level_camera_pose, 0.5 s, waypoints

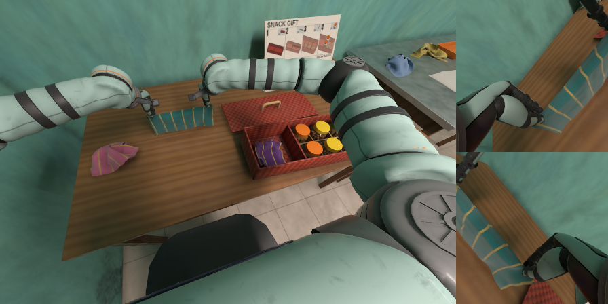R -67 411 457, 0 100 1, -39 -1 92, 0, tips 10 31 105, 15 41 105, 3 42 106. L -259 408 398, 0 100 1, 19 1 -98, 0, tips 14 -30 106, 20 -41 105, 4 -41 106. Base. Head -17 52. Camera 542, 4 86 51, 100 -4 0
R483603364500600501461499592000t500500500i500500500m500500500 L435602350500600501519501402000t500500500i500500500m500500500 B500500500 E500500

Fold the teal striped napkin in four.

R485603360500600500461500592000t504517494i502488495m501495497 L436602346500600500519500402000t501481494i496511496m501505497
